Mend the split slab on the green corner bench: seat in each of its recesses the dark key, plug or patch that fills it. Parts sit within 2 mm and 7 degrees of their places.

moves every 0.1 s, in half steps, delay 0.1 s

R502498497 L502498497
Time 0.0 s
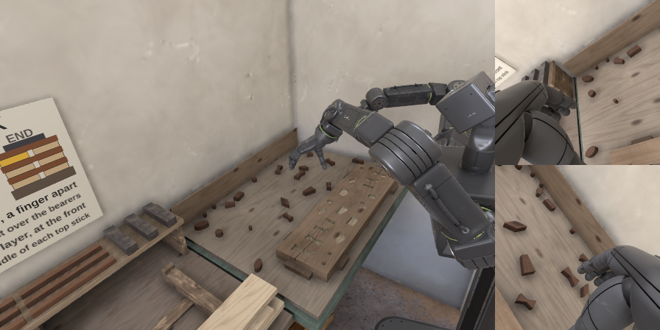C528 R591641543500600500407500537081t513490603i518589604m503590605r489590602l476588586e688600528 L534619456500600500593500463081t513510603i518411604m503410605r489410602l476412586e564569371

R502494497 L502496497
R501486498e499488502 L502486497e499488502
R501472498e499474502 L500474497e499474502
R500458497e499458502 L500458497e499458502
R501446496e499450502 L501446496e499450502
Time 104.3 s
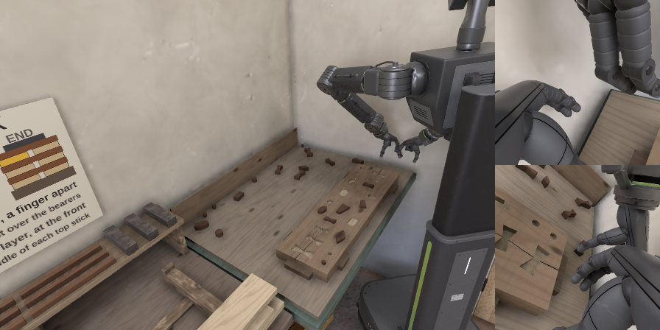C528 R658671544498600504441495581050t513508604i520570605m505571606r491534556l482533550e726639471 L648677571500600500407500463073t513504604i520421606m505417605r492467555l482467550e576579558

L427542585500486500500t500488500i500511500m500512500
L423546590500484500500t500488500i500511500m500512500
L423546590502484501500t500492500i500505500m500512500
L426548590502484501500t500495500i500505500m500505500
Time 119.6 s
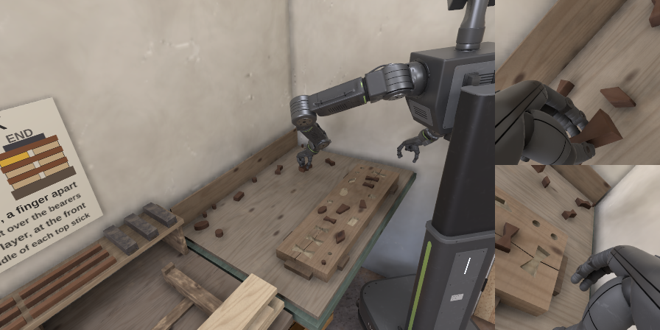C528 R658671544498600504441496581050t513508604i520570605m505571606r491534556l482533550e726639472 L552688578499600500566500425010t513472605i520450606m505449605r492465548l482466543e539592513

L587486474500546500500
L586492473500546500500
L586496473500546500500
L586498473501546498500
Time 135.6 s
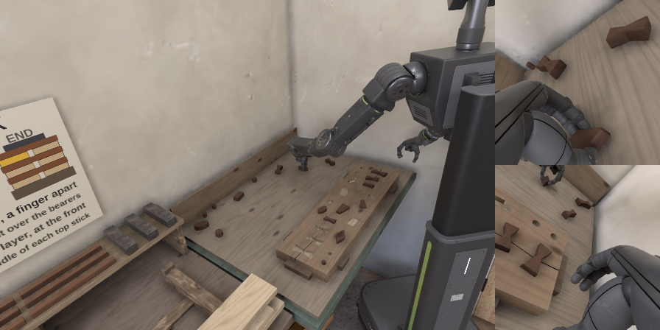C528 R658671544498600504441496581050t513508604i520570605m505571606r491534556l482533550e726639472 L551700597501600500465500406018t514478604i520448606m505446605r492464547l482465543e566628513

hold
Lt499491498
hold
hold
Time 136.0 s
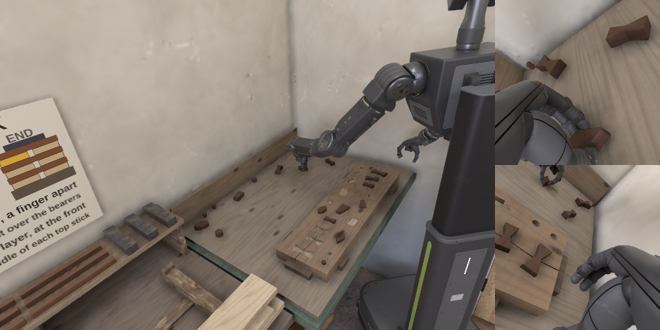C528 R658671544498600504441496581050t513508604i520570605m505571606r491534556l482533550e726639472 L551700597500600499465500406018t514478604i520448606m505446605r492464547l482465543e568629513

Le493494500
Le480486498
Le468478497
Le462472498
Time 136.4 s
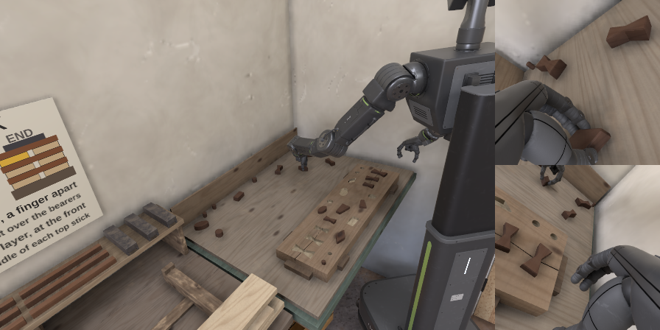C528 R658671544498600504441496581050t513508604i520570605m505571606r491534556l482533550e726639472 L551700597500600499465500406018t513478604i520449606m505446605r492464547l482465543e567629513

Le463470500
Le466468503
hold
hold
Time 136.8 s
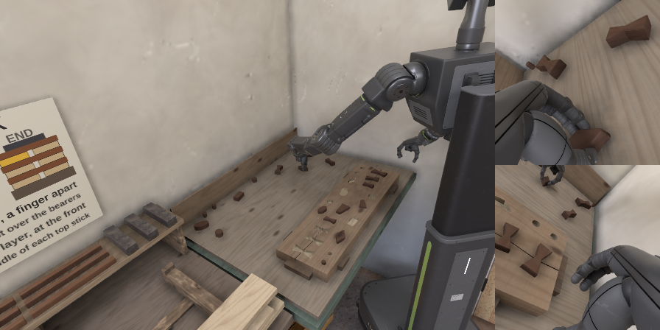C528 R658671544498600504441496581050t513508604i520570605m505571606r491534556l482533550e726639472 L551700597500600499465499406018t513478604i520449606m505446605r492464547l482465543e560624513

hold
hold
hold
hold
Le518516498
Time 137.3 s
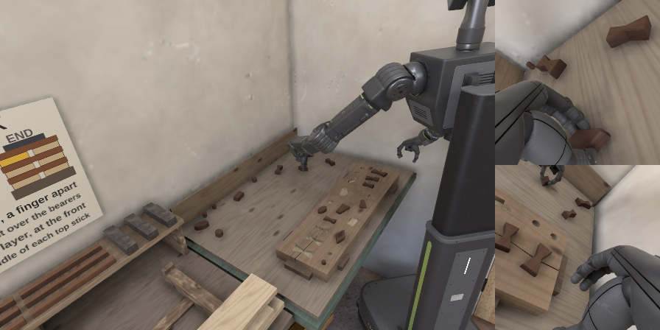C528 R658671544498600504441496581050t513508604i520570605m505571606r491534556l482533550e726639472 L551700597500600499465500406018t513478604i520449606m505446605r492464547l482465543e559622513

Le531528498
Le541534497
Le543532501
Le544530504
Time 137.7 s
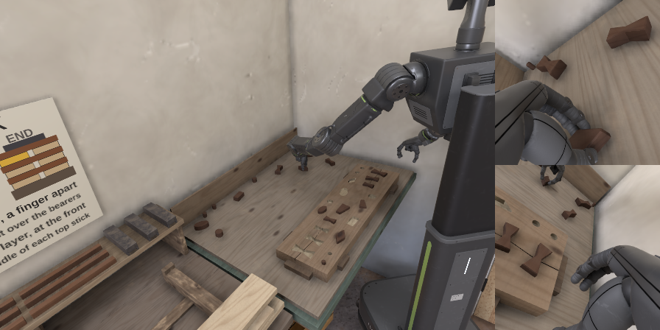C528 R658671544498600504441496581050t513508604i520570605m505571606r491534556l482533550e726639472 L551700597501600500465500406018t513478604i520449606m505446605r492464547l482465543e563626513

hold
hold
hold
hold
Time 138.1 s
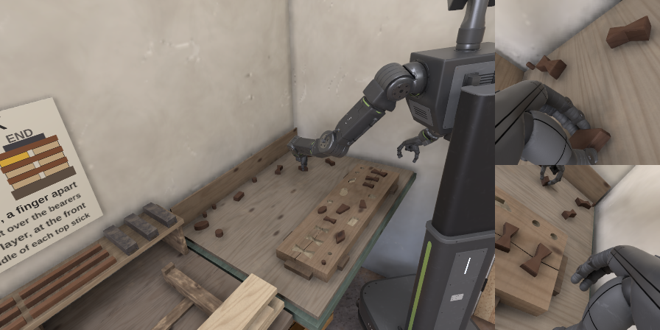C528 R658671544498600504441496581050t513508604i520570605m505571606r491534556l482533550e726639472 L551700597501600499465500406018t513478604i520449606m505446605r492464547l482465543e568630513

L501464498e496502485
L501428498
L501400498
L502400497t499490498i499505498m500506498
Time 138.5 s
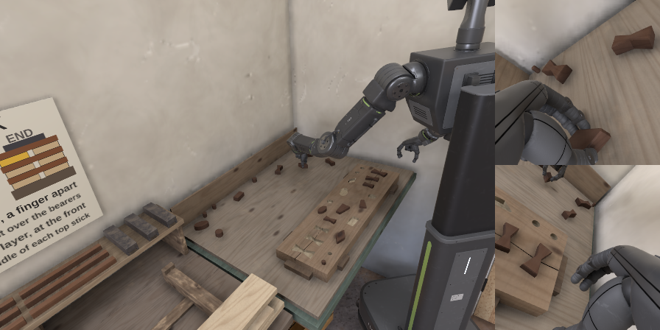C528 R658671544498600504441496581050t513508604i520570605m505571606r491534556l482533550e726639472 L551693597500600500465500406018t513478604i520449606m505446605r492464547l482465543e568630511

L504428498t499488498
L504462498t499487497i499506498m500507498
Li499505498
Lt501491498i500503499m500506498
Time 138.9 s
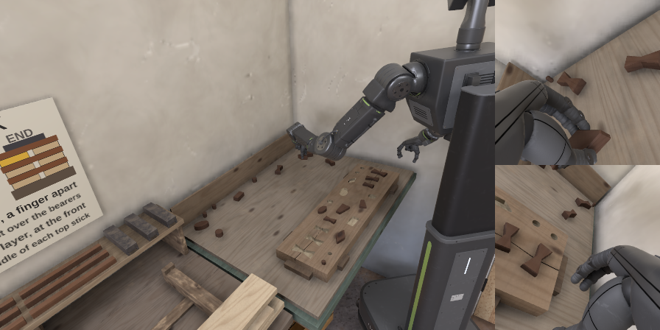C528 R658671544498600504441496581050t513508604i520570605m505571606r491534556l482533550e726639472 L551682597500600499465500406018t511478605i519449605m506446605r492464547l482465543e564629507

hold
hold
L516490509513502499500
L531482522525506496500
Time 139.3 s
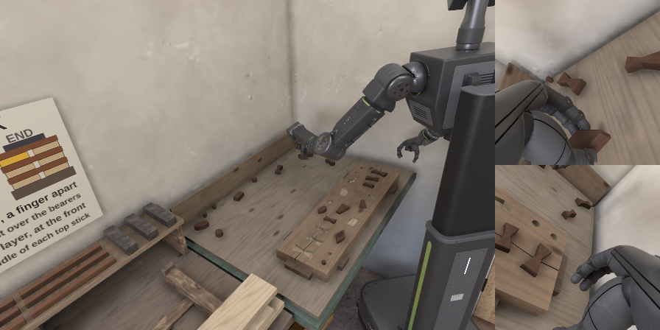C528 R658671544498600504441496581050t513508604i520570605m505571606r491534556l482533550e726639472 L551682597500600500465500406018t512478605i520449605m506446606r492464547l482465543e564629507

L544474534538508495500
L549466538543510494500
L551460539547508497500
L548454537550506496500t502489497
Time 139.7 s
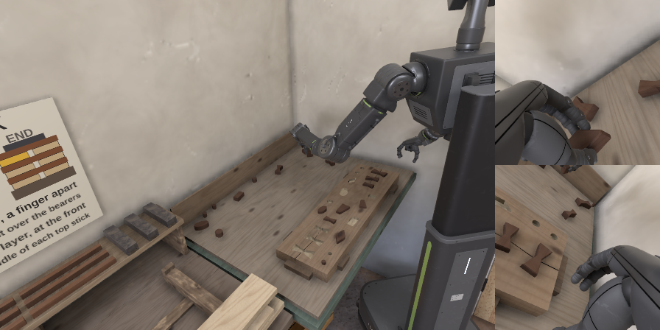C528 R658671544498600504441496581050t513508604i520570605m505571606r491534556l482533550e726639472 L558678603504598520461520410018t512478605i520449605m506446606r492464547l482465543e567631505

L544450534550502496500t502488497i499504499m499507497
L541446529551502494500t502487496i499505498m499508496
L539442525550500496500
L534438522550498496500m500508497
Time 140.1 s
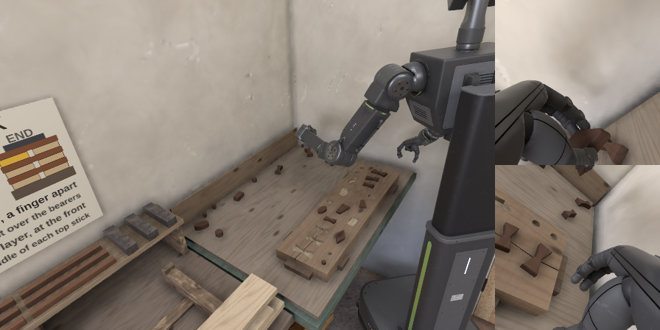C528 R658671544498600504441496581050t513508604i520570605m505571606r491534556l482533550e726639472 L565670610506590544460543419018t513478604i520449605m505446605r492464547l482465543e572635502

L533436516549496493500
L531432512549494493500
L528432505549494493500e567524496
L526428501549492493500e570524498
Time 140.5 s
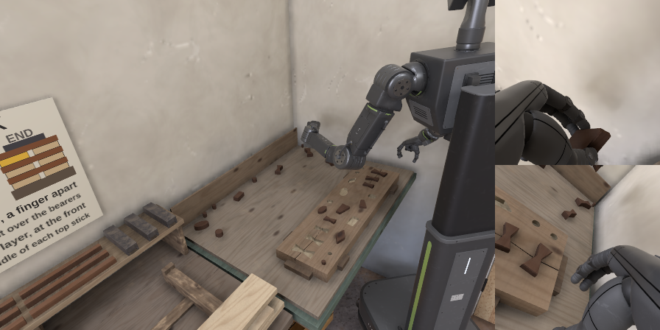C528 R658671544498600504441496581050t513508604i520570605m505571606r491534556l482533550e726639472 L571658614508571570463568436018t513478604i520449605m506446605r492464547l482465543e580639500

L522426496550492492500e561520494
L521426491549490490500e548516488
L517426483547488489500e543512484
L513428478545484485500e547510482
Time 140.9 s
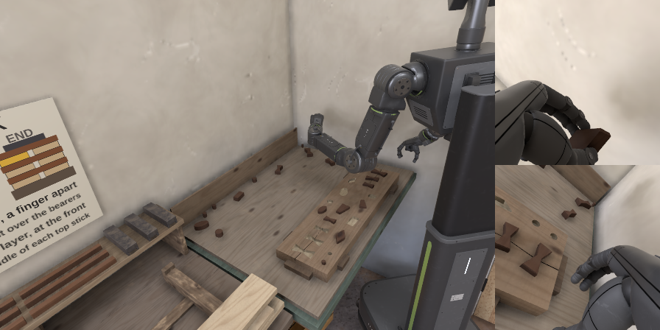C528 R658671544498600504441496581050t513508604i520570605m505571606r491534556l482533550e726639472 L574645614507548587470585456018t513478604i520449605m506446605r492464547l482465543e590643499

L509430470544482483500e552510483
L508432464541480480500e556510481
L503440458536478477500e561510477
L498452454529474474500e563508471
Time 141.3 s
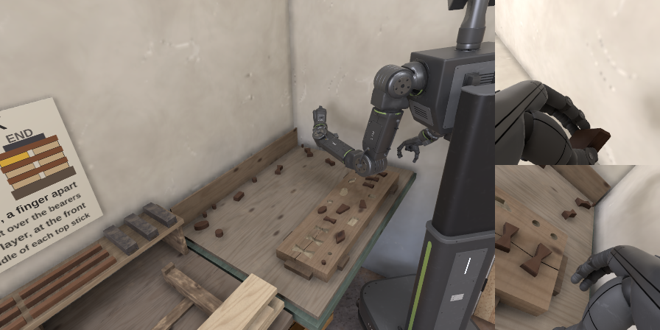C528 R658671544498600504441496581050t513508604i520570605m505571606r491534556l482533550e726639472 L575634610501527596481594473018t513478604i520449605m506446605r492464547l482465543e598644495

L494472454518472468500e560506464
L490492456504470466500e553502460
L491514461489470467500e540500455
L492532467478474469500e528498454
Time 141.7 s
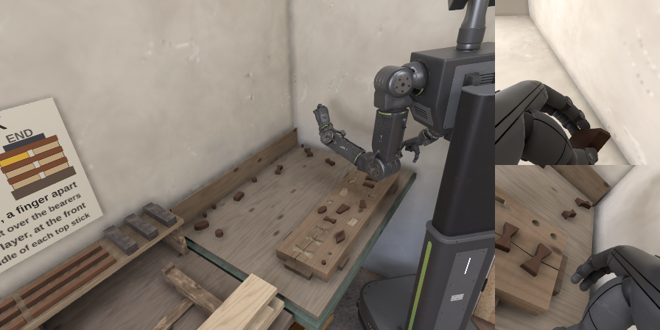C528 R658671544498600504441496581050t513508604i520570605m505571606r491534556l482533550e726639472 L573628602488518598504598483018t513478604i520449605m506446605r492464547l482465543e607646490

L495546472468476472500t500491498i499503499m499506498e518498454
L497556473464480474500
L503562472462482478500
L505566469458486480500
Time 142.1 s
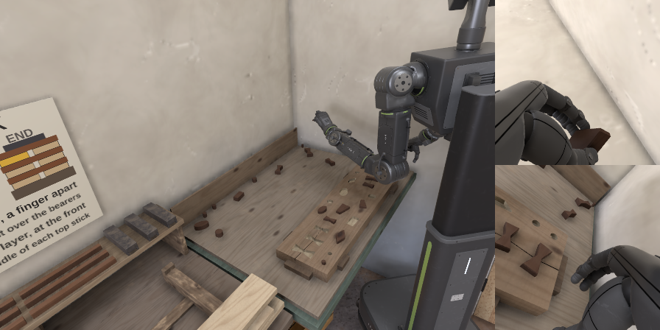C528 R658671544498600504441496581050t513508604i520570605m505571606r491534556l482533550e726639472 L572635598480535592521593469018t513478604i520449605m505446605r492464547l482465543e611645482

L507566466457486481500
L508566464456488483500e476492458
L512566459454490485500e470492459
L514566456454492485500e463490459
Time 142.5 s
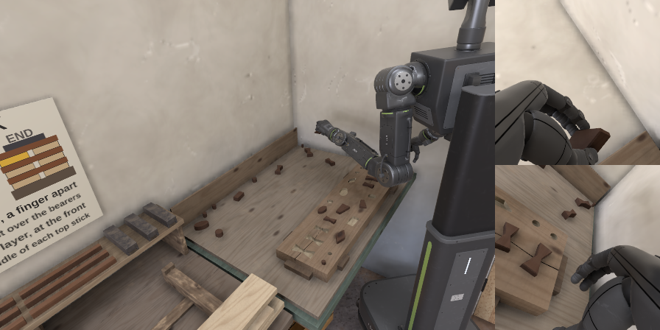C528 R658671544498600504441495581050t513508604i520570605m505571606r491534556l482533550e726639472 L573647592478558578534580450018t513478604i519449605m505446605r492464547l482465543e611644475

L519564452453494486500t500489497m500507497e453490459
L523562447453494486500t500487497i499504499e437486460
L526560443452496485500i499505499m500508497e424482463
L528558437452496485500e430480467
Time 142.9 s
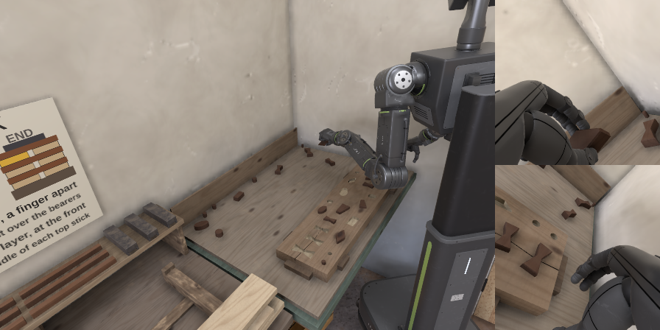C528 R658671544498600504441495581050t513508604i520570605m505571606r491534556l482533550e726639472 L576660583481581556544558431018t513478604i519449605m505446605r492464547l482465543e604643468

L533554433452498485500e447482472
L536550430452500485500
L542544427453504483500
L545540424453506483500
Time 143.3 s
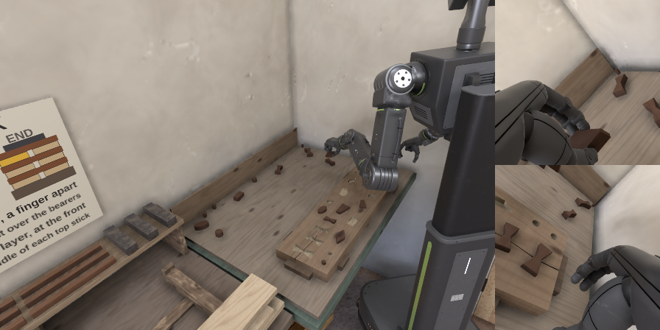C528 R658671544498600504441496581050t513508604i520570605m505571606r491534556l482533550e726639472 L581669572487593534548536420018t513478604i519449605m505446605r492464547l482465543e594639463

L551534421454508482500
L554532418457506484500
L559536421469494485500e519490470
L561546428481480492500e533490464
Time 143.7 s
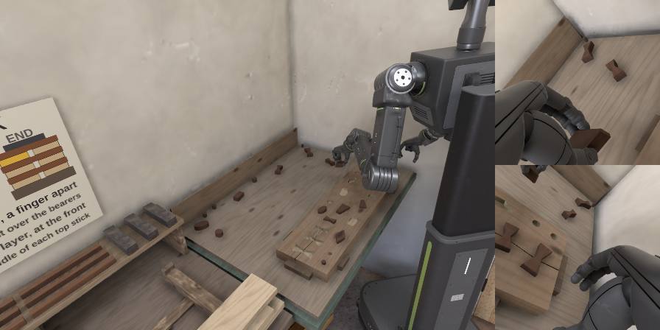C528 R658671544498600504441496581050t513508604i520570605m505571606r491534556l482533550e726639472 L590677556498600506547506412018t513478604i519449605m505446605r492464547l482465543e592637458

L551554446492474494500e527492473
L540556462497476498500t499491498i500502499m500506498e514494483
L522542479t499489498i500503499e503498492
L509522491500494500500t499491498
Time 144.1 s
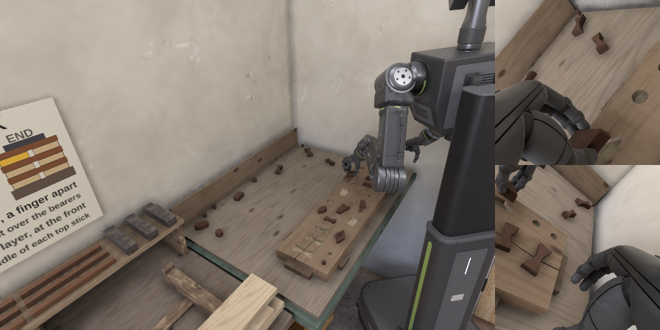C528 R658671544498600504441495581050t513508604i520570605m505571606r491534556l482533550e726639472 L599685546501600500559500419018t512478604i519449605m505446605r492464547l482465543e596636453

hold
hold
hold
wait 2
L499500502
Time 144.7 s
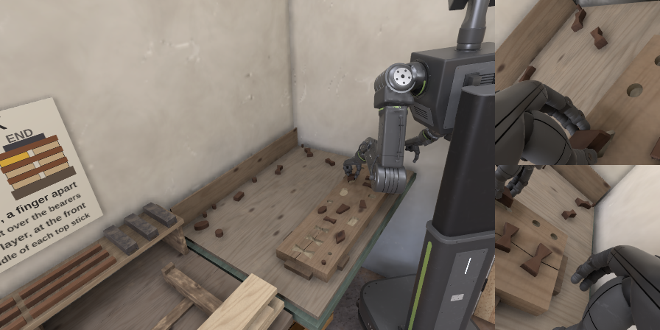C528 R658671544498600504441495581050t513508604i520570605m505571606r491534556l482533550e726639472 L599687546501600500560500420018t512478605i520449605m505446605r492464547l482465543e596636453

hold
L499500502
hold
hold
L502502501498486499500t501490497i499502499e503504510
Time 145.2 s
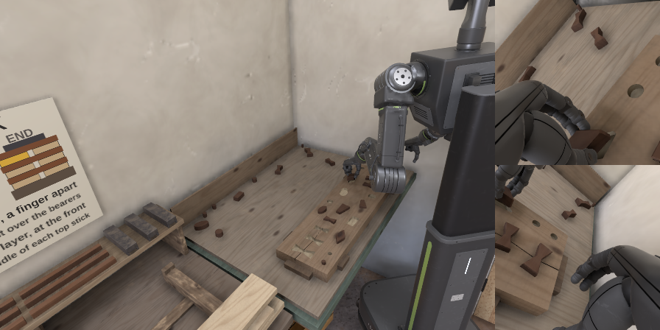C528 R658671544498600504441495581050t513508604i520570605m505571606r491534556l482533550e726639472 L599687546501600500560500420018t512478605i520449605m505446605r492464547l482465543e596636453

L502502504498474496500e509510519
L502504504498464496500
L502504504498462496500
L503506502500472497500
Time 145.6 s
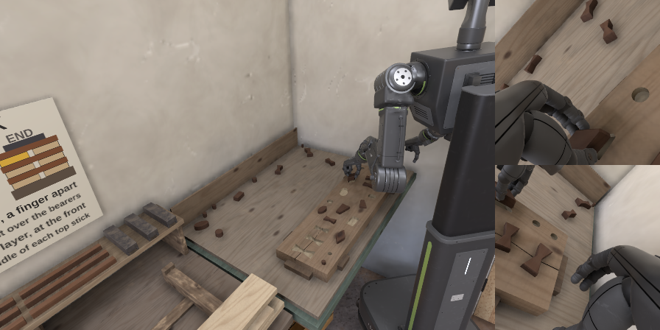C528 R658671544498600504441495581050t513508604i520570605m505571606r491534556l482533550e726639472 L599688546503600500569498427018t512478604i519448605m505446605r492464547l482465543e598637456

L504508501
L500510500e499502504
L497510500
L497510500
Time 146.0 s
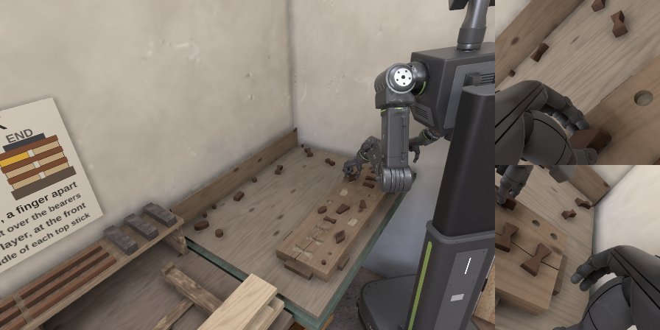C528 R658671544498600504441495581050t513508604i520570605m505571606r491534556l482533550e726639472 L599689547504600500577497436018t512478604i519448605m505446605r492464547l482465543e603638457

L500510500
hold
Lt500489498m500507497
Lt501488497i500504499
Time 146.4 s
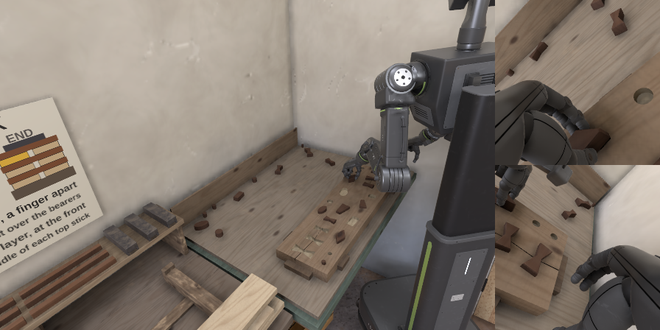C528 R658671544498600504441495581050t513508604i520570605m505571606r491534556l482533550e726639472 L599690547504600500577497436018t512478604i519449605m505446605r492464547l482465543e602638457

Lt500489498i500503500
Lt501488497i500504499
Lt501486497m499508497
Lt500493498i500502499m500504498
Lt500500499i500499500m501500500
L500500500t500501500m500499500
Lt500502500i500498500m500498500
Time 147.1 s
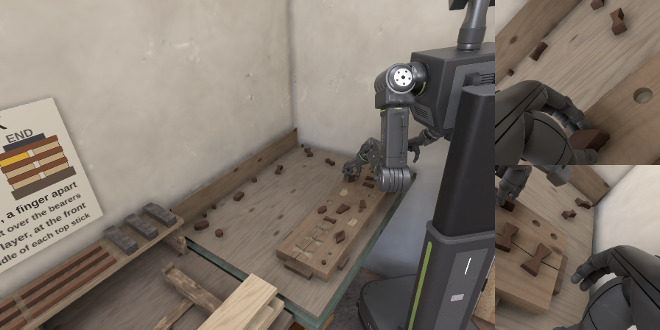C528 R658671544498600504441495581050t513508604i520570605m505571606r491534556l482533550e726639472 L599691547504600500577497436019t512479604i520449605m506445605r492464547l482465543e602638457

L500494500t500502500i500497500m500498500
L500490500t500502500i500497500m500497500
L500480500t500508500i500489500m500491500r500502502l500501502
L499468502t500512500i500484500m500487500r500501502l501502503
L484468508503500507500t500510500r500502505l501502505
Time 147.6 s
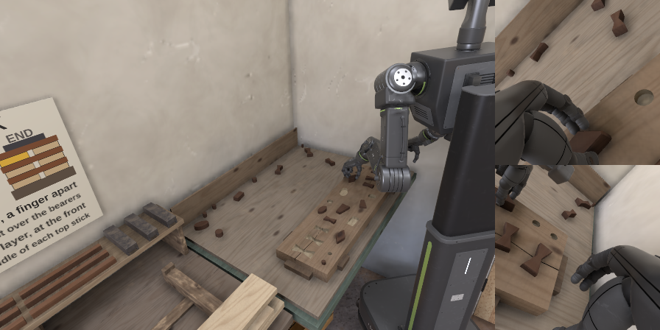C528 R658671544498600504441495581050t513508604i520570605m505571606r491534556l482533550e726639472 L599689547504600500577497436027t512483604i520444605m506441605r492464548l482465543e602638457

L460480521508500516500m499493500r500500504l500500503
L453492525510500520500i500497500r500501503l500500503
L464498519t501500500r500500502
Lr500500502
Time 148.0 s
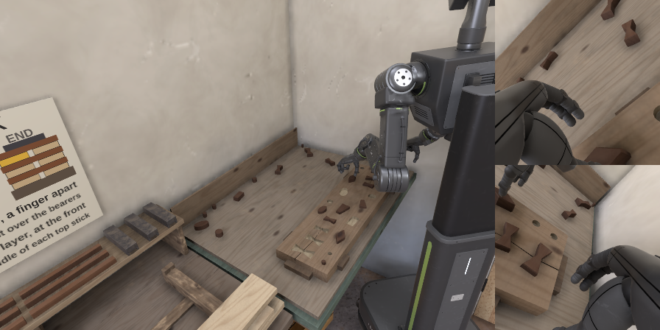C528 R658671544498600504441495581050t513508604i520570605m505571606r491534556l482533550e726639472 L594685550497600503577504436050t512492604i520430605m505430605r492465552l482467548e600639458

L496500502r500500502l500500501
hold
Ll500500501
Lr500500501
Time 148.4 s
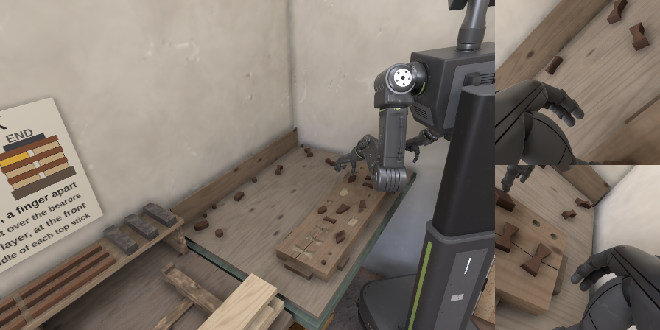C528 R658671544498600504441495581050t513508604i520570605m505571606r491534556l482533550e726639472 L592685551495600505577507436050t513492604i520430605m505430605r492466555l482467549e600639459

hold
L500502500
L500506500
L498514499
L500522497
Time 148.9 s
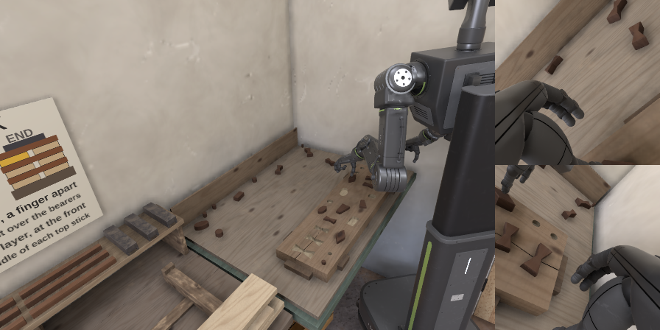C528 R658671544498600504441495581050t513508604i520570605m505571606r491534556l482533550e726639472 L592686551495600505577507436050t513492604i520430605m505430605r492466555l482467550e600639459

L500528497
L500532497e494500501
L500532497t500505501
L497532498
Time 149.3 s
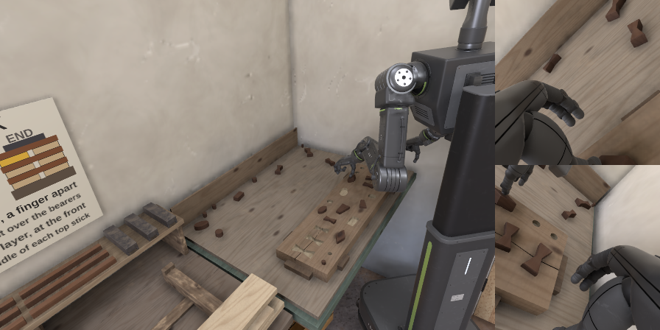C528 R658671543497600504441495581050t513508604i520570605m505571606r491534556l482533550e726639472 L592688551495600505577507436045t513487603i520430605m505430605r492466555l482467550e600639459

Lt499508502
Lt499512502
Lt498516502
Lt498520502
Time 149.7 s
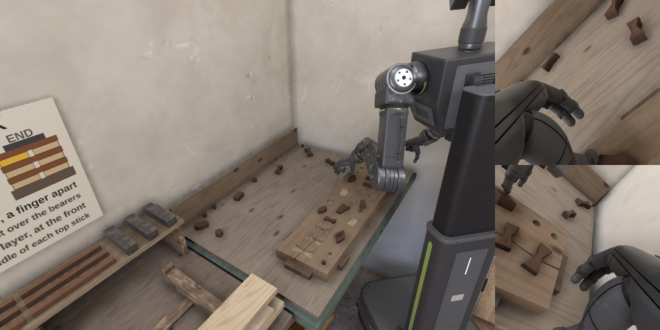C528 R658671543498600504441495581050t513508604i520570605m505571606r491534556l482533550e726639472 L591689551496600505577506436037t514480603i520430605m505430605r492466555l482467550e598639459

Lt498525502
Lt499528501
Lt500530499
Lt500531498
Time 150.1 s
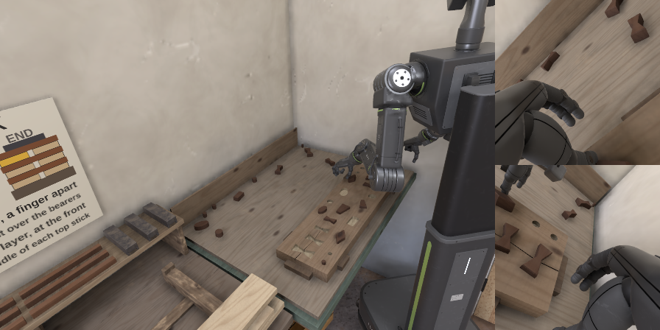C528 R658671544498600504441496581050t513508604i520570605m505571606r491534556l482533550e726639472 L590691551495600505577507436038t512481605i520430605m505430605r492466555l482467550e598639460

Lt501532497
Lt501534496
Lt502535494
Lt503536493
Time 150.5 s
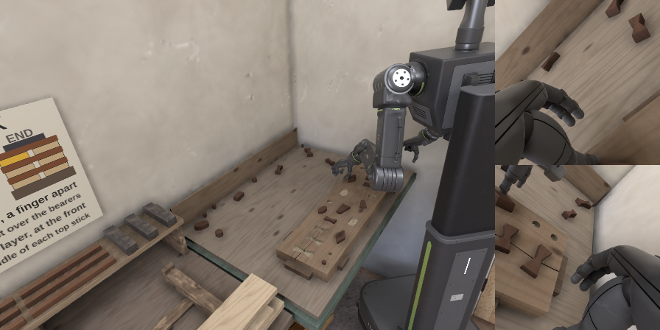C528 R658671544498600504441496581050t513508604i520570605m505571606r491534556l482533550e726639472 L590691552495600505577507436041t510483606i520430605m505430605r492466555l482467550e598639460

Lt504536493
Lt505534494
Lt506532495
Lt507529495
Lt507527496
Lt508525496
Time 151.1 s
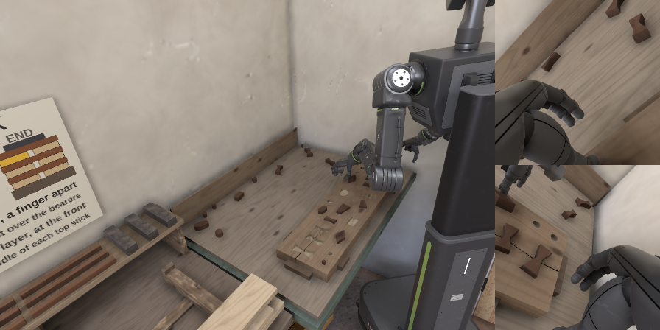C528 R658671544498600504441496581050t513508604i520570605m505571606r491534556l482533550e726639472 L589691552495600505577507436041t511484605i520430605m505430605r492466555l482467550e598639460

Lt508523497
Lt508522497
L515504493t508523498
L515486493t509523498
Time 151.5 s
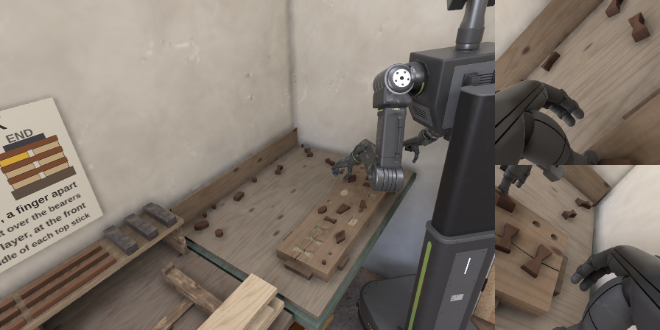C528 R658671544498600504441496581050t513508604i520570605m505571606r491534556l482533550e726639472 L590691551495600505577507436038t513481603i520430605m505430605r492466555l482467550e598639459

L513466495t508524499
L518464496
L520476497t505519499
L513496499t500506500
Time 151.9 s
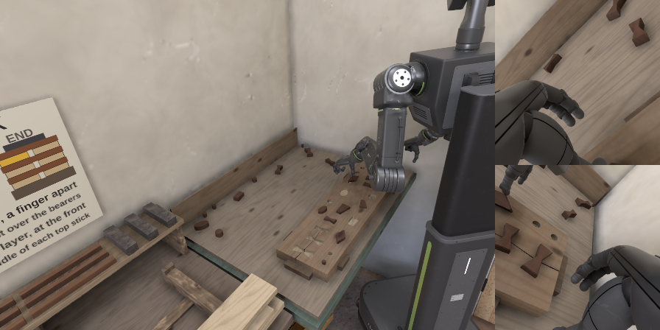C528 R658671544498600504441496581050t513508604i520570605m505571606r491534556l482533550e726639472 L591687551495600505577507436054t519496602i520430605m505430605r492466555l482467550e599639459

L506508502t495497502
L502510501t493491503
L500512500t493489502
L502514497t493490501
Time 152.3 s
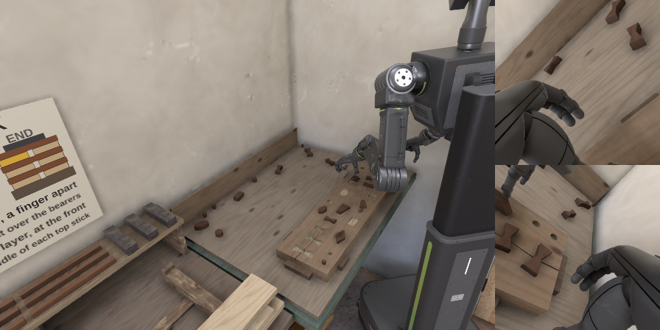C528 R658671544498600504442495581050t513508604i520570605m505571606r491534556l482533550e726639472 L593686551495600505577507436057t518499603i520430605m505430605r492466555l482467550e600639459

L508510496t493497501
L513506492t494501501
L516504492t496504501
L514504490t498508501
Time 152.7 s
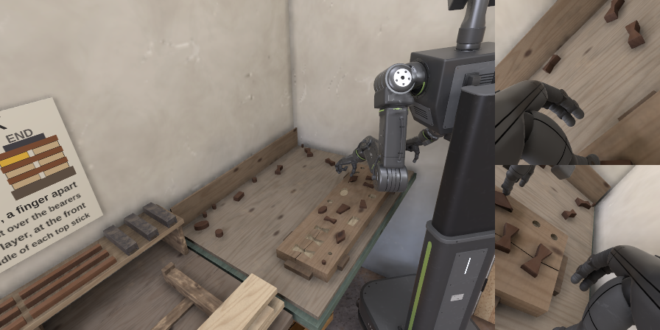C528 R658671544498600504441496581050t513508604i520570605m505571606r491534556l482533550e726639472 L594687551495600505577507436041t512483604i520430605m505430605r492466555l482467550e601639459

L513504492t499512501
L510504493t500515501
Lt500518501
Lt500520500
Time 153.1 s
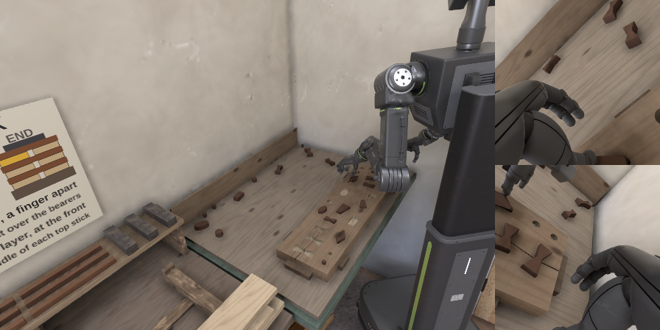C528 R658671544498600504441496581050t513508604i520570605m505571606r491534556l482533550e726639472 L595687550495600505577507436037t511479604i520430605m505430605r492466555l482467550e602639458

Lt498522500
Lt498524499
Lt498525499
Lt498526499
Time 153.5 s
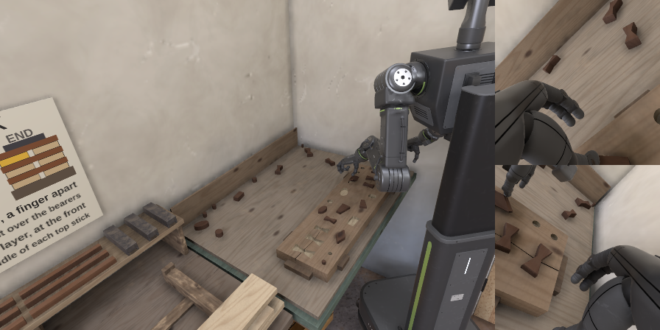C528 R658671544498600504441495581050t513508604i520570605m505571606r491534556l482533550e726639472 L595687550495600505577507437040t513482603i520430605m505430605r492466555l482467550e602639458

Lt498525499
hold
hold
Lt497513498
